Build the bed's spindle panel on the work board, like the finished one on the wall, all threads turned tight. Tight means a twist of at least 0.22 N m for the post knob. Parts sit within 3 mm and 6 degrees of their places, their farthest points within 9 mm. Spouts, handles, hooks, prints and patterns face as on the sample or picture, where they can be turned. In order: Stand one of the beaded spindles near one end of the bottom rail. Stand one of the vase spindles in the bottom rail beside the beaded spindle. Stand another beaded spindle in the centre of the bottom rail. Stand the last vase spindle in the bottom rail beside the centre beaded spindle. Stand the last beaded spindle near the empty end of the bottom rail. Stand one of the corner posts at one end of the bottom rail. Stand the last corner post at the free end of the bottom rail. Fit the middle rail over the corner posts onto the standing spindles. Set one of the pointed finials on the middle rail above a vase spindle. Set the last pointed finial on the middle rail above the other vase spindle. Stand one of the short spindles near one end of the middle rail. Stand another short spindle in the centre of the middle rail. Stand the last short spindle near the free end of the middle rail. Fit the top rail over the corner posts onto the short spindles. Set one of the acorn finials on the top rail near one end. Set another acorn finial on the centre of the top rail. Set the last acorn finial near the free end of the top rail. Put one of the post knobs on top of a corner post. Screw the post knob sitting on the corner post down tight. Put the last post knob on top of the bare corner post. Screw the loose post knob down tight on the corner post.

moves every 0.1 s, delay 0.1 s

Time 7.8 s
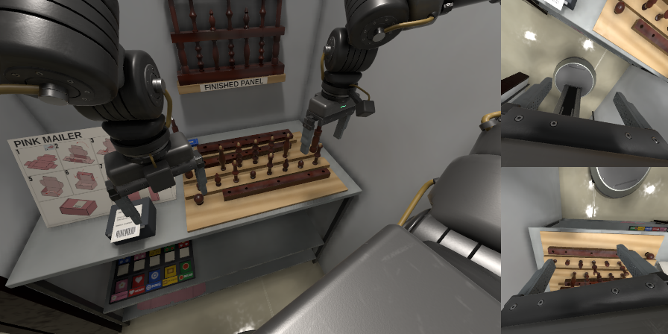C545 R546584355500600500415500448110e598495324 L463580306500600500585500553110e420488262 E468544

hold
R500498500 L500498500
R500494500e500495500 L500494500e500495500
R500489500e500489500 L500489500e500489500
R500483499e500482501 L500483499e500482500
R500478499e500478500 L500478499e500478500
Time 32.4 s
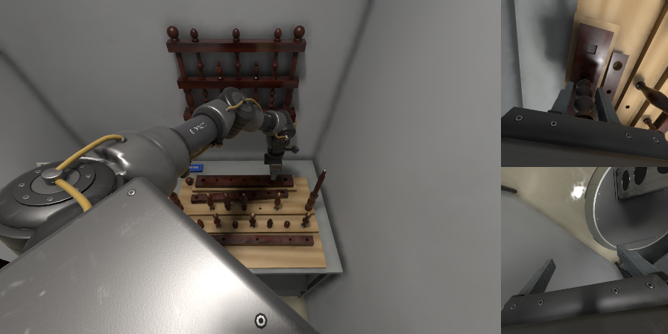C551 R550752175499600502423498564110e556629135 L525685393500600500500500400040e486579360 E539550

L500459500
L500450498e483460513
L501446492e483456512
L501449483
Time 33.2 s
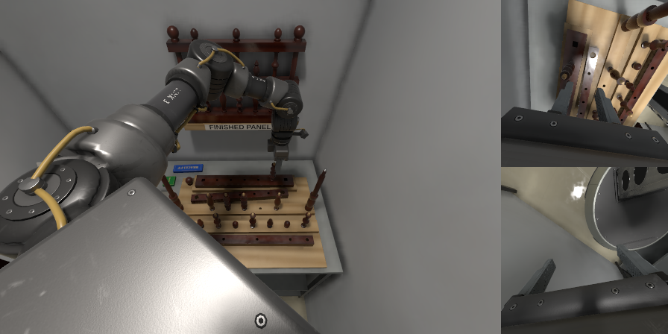C551 R550751175499600502423498564110e556629136 L527655377500600501500501400040e474556368 E539550

L504521450
L504532458
L502543470e512528494
L501550482e513533492
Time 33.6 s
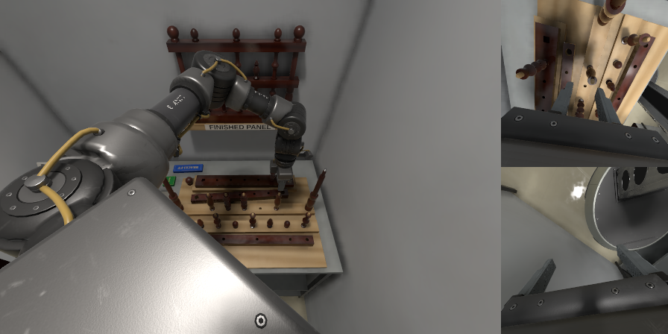C551 R550752175499600502423498564110e556629136 L528667360500600500500500400040e477565366 E539550

L500554493e511535491
L500554498e509535490
L500544500
L500532500
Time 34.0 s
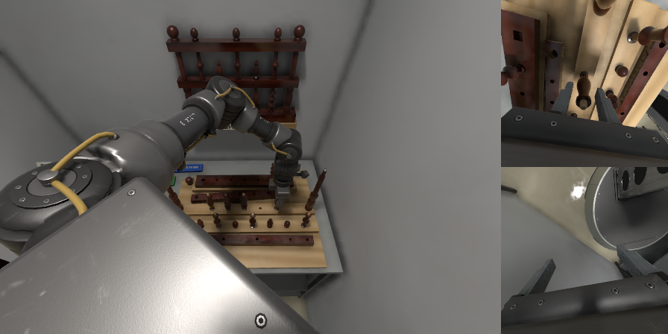C551 R550751175499600502423498564110e556629135 L528687357500600500500500400040e482578362 E539550

L500517500
hold
hold
hold
hold
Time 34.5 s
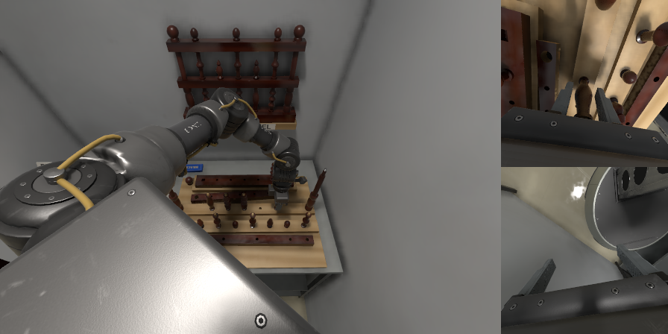C551 R550751175499600502423498564110e556629135 L528691358500600500500500400040e482581361 E539550

hold
L499500501
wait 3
L500500500500500500460
hold
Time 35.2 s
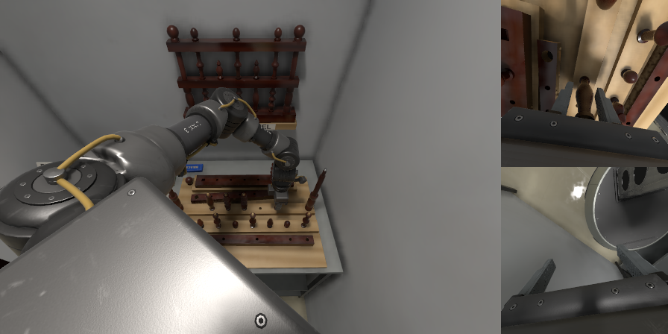C551 R550751175499600502423498564110e556629135 L528691358500600500500500400040e482581361 E539550

hold
L500498500
L500488500
L499475502
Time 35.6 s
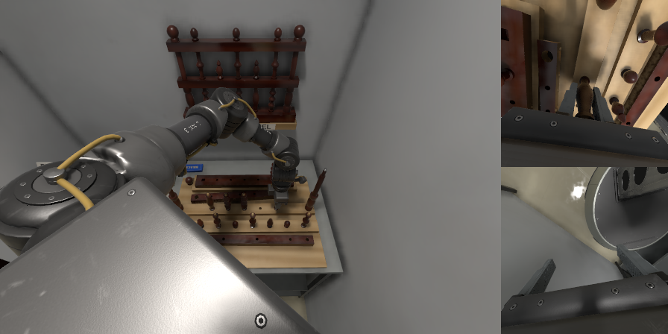C551 R550751175499600502423498564110e556629135 L528691358500600500500500400026e482580361 E539550

L496462508
L491457515
L485465527
L479480539e479481508
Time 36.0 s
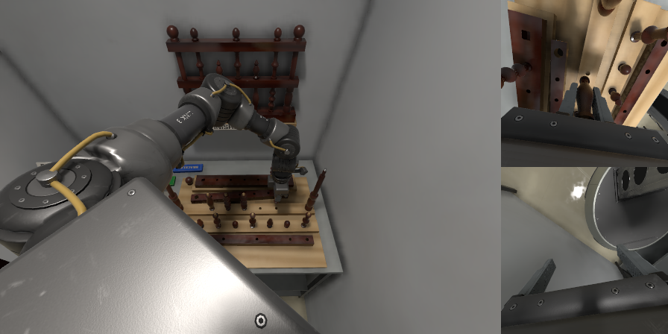C551 R550751175499600502423498564110e556629135 L526676362500600501500501400026e475569366 E539550

L474495546e481490506
L474504548e485498504
R500500500 L475509546e488503502
L475509545
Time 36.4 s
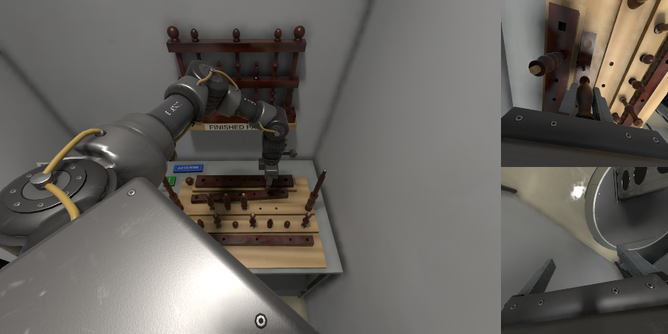C551 R550751175499600502423498564110e556629135 L516674380500600500500500400026e469568368 E539550

L481511535
L487512523
L494508511
hold
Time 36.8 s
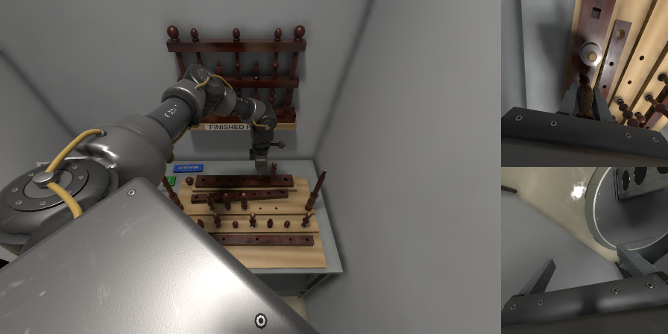C551 R550751175499600502423498564110e556629135 L509679392500600500500500400026e468571367 E539550

hold
hold
hold
L501505500
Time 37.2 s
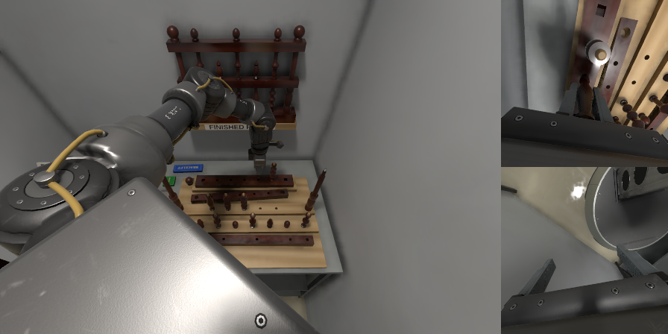C551 R550751175499600502423498564110e556629135 L509679393500600500500500400026e468571367 E539550

L501511500
L501513500
L500511500
L499510500
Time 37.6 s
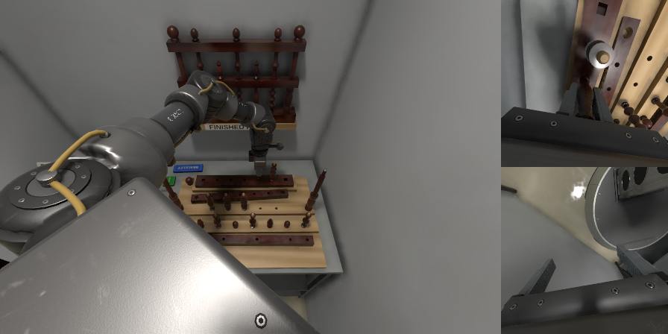C551 R550751175499600502423498564110e556629135 L509683393500600500500500400026e470574366 E539550

L499510500
L499512500
L499513500
L499512500
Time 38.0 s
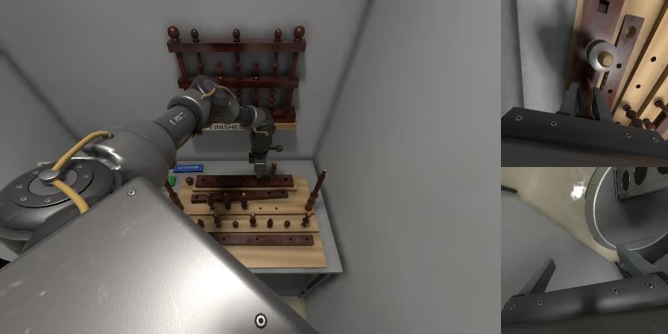C551 R550752176499600502423498564110e557629136 L509685394500600501500501400026e471577366 E539550

hold
hold
L500504500
L500501500499501500514
L500500500
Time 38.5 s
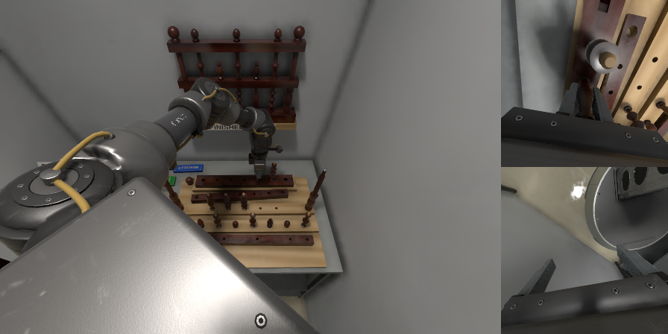C551 R550752175499600502423498564110e556629136 L509686393500600500500500400026e470577366 E539550

hold
hold
hold
hold
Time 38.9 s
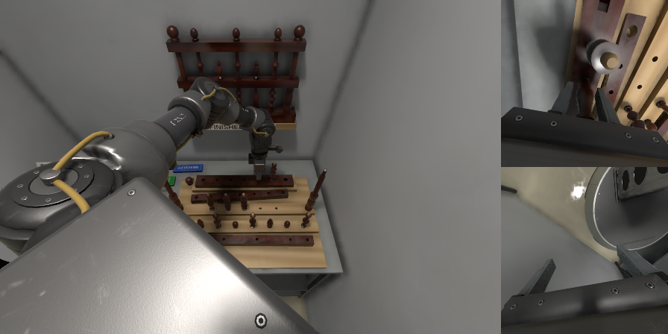C551 R550751175499600502423498564110e556629135 L509686393500600500500500400040e470576366 E539550

L501497500
L500486500
L500472500
L499457500e488467509
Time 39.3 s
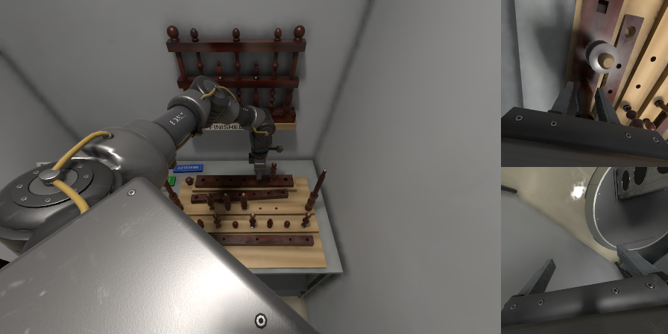C551 R550751175499600502423498564110e556629135 L509683393500600500500500400040e468573367 E539550

L499448498e486462509
L496445491e480460508
L492449481
L485463468
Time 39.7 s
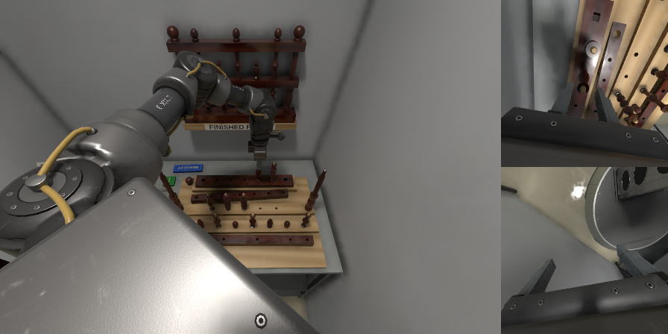C551 R550751175499600502423498564110e556629135 L508663391500600500500500400040e460557370 E539550

L479477457
L476493450
L476504448e475502500
L478518451e484510499
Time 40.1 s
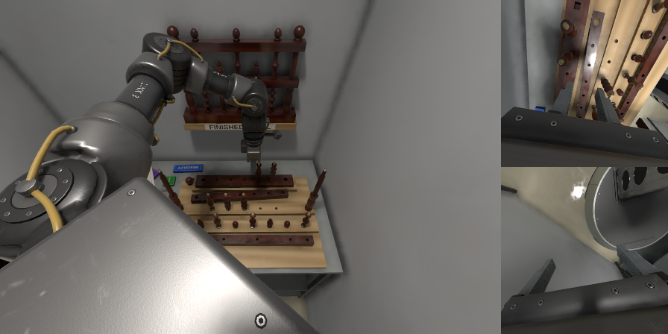C551 R550751175499600502423498564110e557629135 L501655374500600500500500400040e447554370 E539550

L481530457e490517499
L487543470
L492552482
L497557493
